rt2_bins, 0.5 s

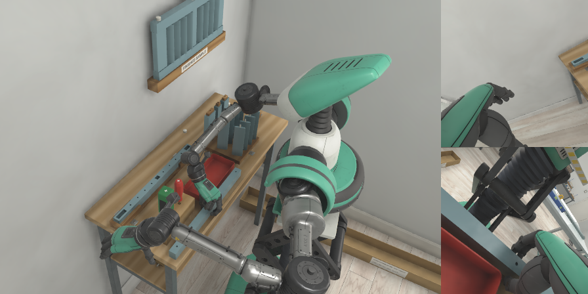R 331 35 20, 5 19 -98, -98 21 -1, 31, tips 13 23 124, 24 69 125, 6 69 125, -10 43 56, -22 41 51. L 399 483 320, 1 -1 -100, -100 -1 -1, 96, tips 15 12 123, 21 -106 124, 4 -106 125, -13 -107 122, -28 -104 102. Base. Camera 30 1022 1291, 20 -71 -68, -95 -32 6

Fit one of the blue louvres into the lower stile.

0 128 127 158 128 128 121 157 129 128 128 128 130 128 128 130 129 128 126 136 127 127 131 128 128 128 128 128 128 0 128 128 128 128 128 128 128 128 128 128 128 128 128 128 128 128 128 128
